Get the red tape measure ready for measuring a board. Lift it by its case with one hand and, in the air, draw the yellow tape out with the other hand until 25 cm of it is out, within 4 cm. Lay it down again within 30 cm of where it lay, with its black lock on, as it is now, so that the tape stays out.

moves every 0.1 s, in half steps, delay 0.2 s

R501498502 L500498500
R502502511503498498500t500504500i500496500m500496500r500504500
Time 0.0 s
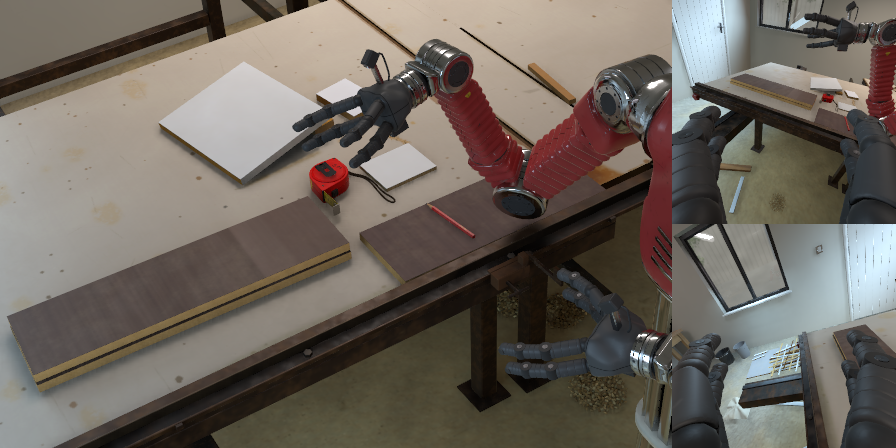C540 R475750597420515442449532580126t518426647i518574647m482574647r482426647e557814644 L544773516426520564563488577126t518574647i518426647m482426647r482574647e640817450

R503510524510496497500t500507500i500493500m500493500r500507500
R504518542518494494500t500510500i500490500m500490500r500510500
R505524555524494493500t500504501i500494502m500494502r500506502
R505530567529492490500t500516503i500476504m500476504r500524504
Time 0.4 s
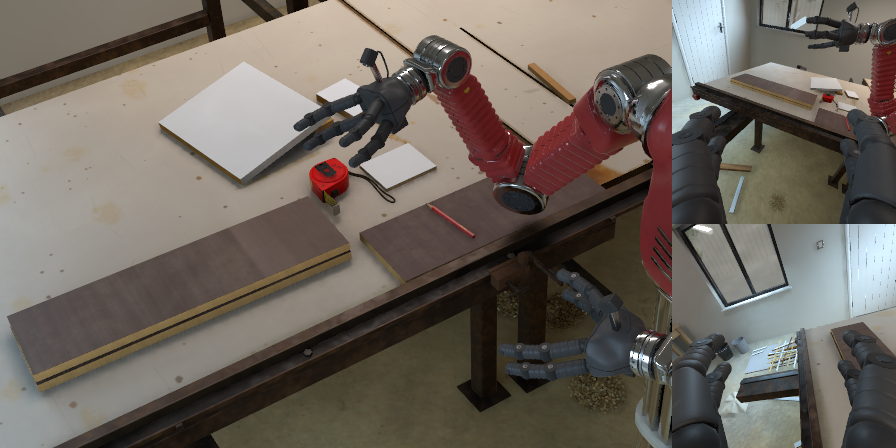C540 R475752601421519442448529580120t518432647i518568647m482568647r482432647e558813646 L544773516426520564563488577126t518574647i518426647m482426647r482574647e640817450

R506534576532490488500t500498499i500499499m500499499r500501499
R505534579535488488500t500499499i500502498m500502498r500498498
R505536579535488488500t500499499i500501499m500501499r500500499
R506538580535490488500t500520501i500474500m500474500r500526500e511468538
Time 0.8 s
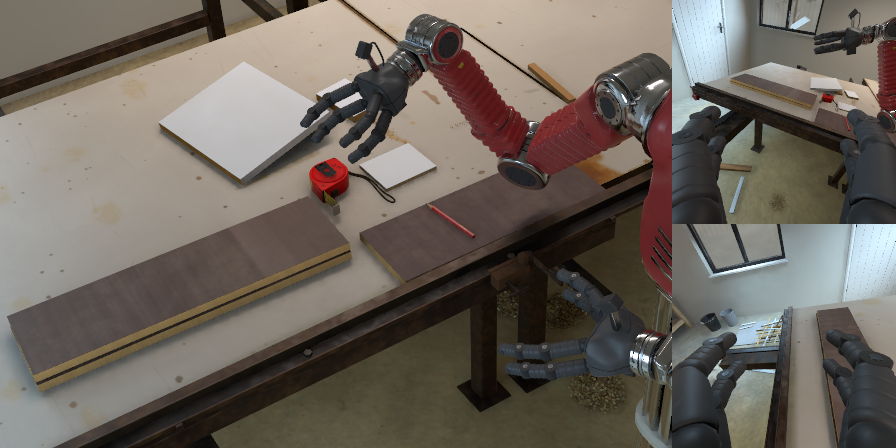C540 R476760615427537443444516581100t518439648i518555649m482555649r482445649e562808657 L544773516426520564563488577126t518574647i518426647m482426647r482574647e640817450

R506538580534490487500t500505500i500496500m500496500r500504500e509470534
R505536579534490487500t500494499i500510498m500510498r500489498
R505536579537490487500
R506538580537490487500t500493499r500489498
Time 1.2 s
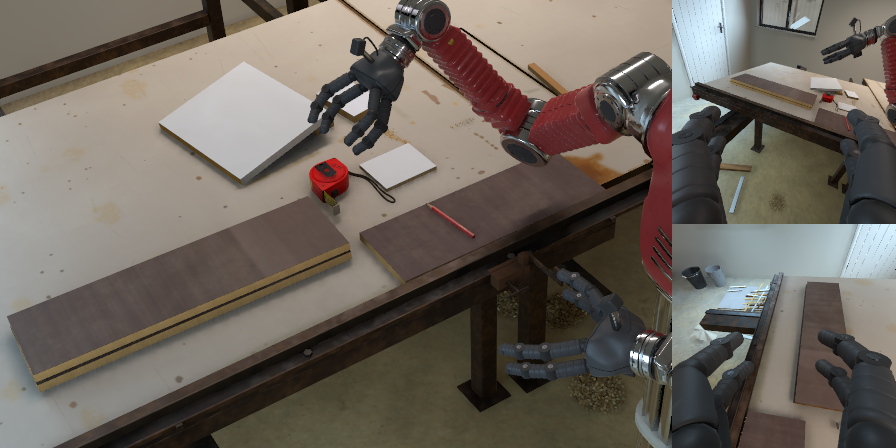C540 R477769632436556448438501578083t518448648i518547649m482547649r482453649e565801665 L544773516426520564563488577126t518574647i518426647m482426647r482574647e640817450

R505538579535490488500t500498499e524460539
R505538579535490488500e527454542
R505540579537490487500
R505540579536490486500
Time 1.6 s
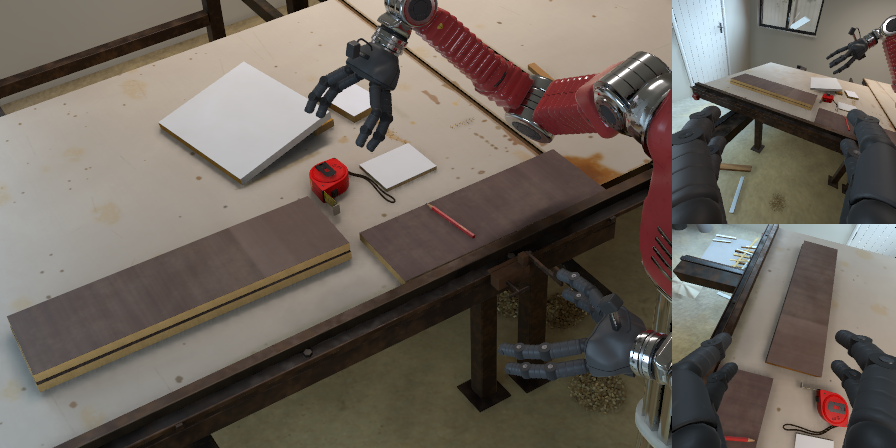C540 R479778649445573460431487571108t518438647i518562647m482562647r482438647e568794673 L544773516426520564563488577126t518574647i518426647m482426647r482574647e640817450

R502542578534488487500e522454533
R503542575534488487500e521454532
R504546577534488487500e513464522 L503496501
R500548577533488485500
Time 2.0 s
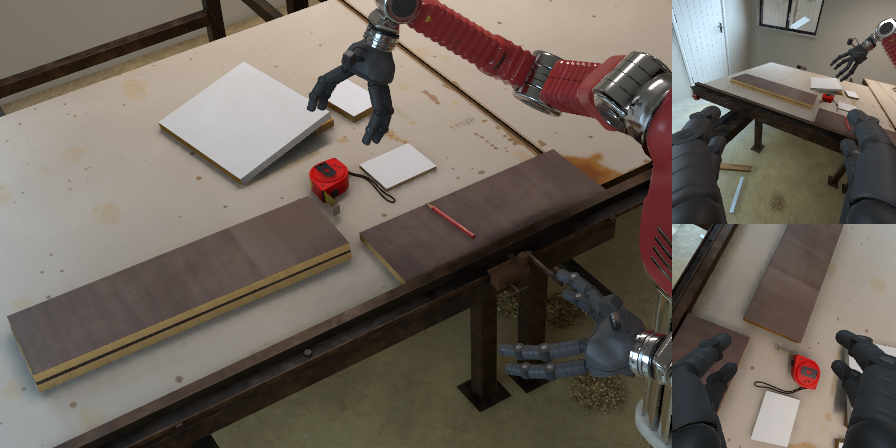C540 R480787666455586476424477560108t518438647i518562647m482562647r482438647e572785680 L544773516426520564563488577126t518574647i518426647m482426647r482574647e640817450

R497552574532488483500
R494562571531488482500
R487572564526488477500
R479574550521488476500
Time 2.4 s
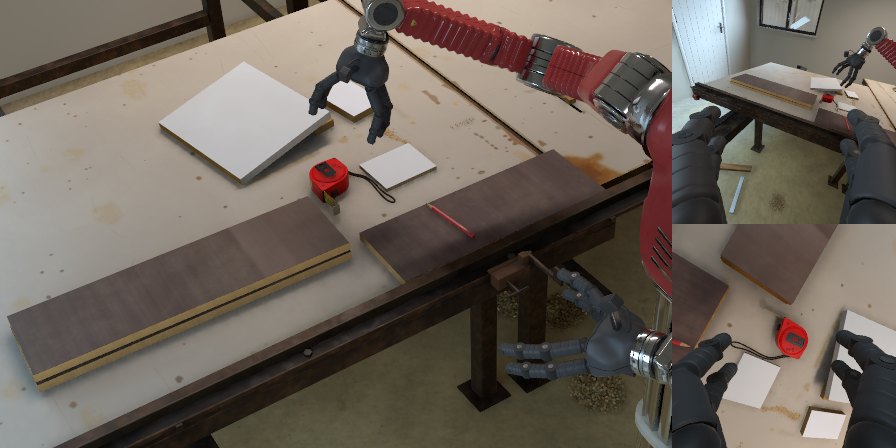C540 R480801684469595496415474545108t518438647i518562647m482562647r482438647e573776684 L544773516426520564563488577126t518574647i518426647m482426647r482574647e640817450

R474570530512490477500
R479558515505494481500
R483544510502496485500
R489528509501498490500
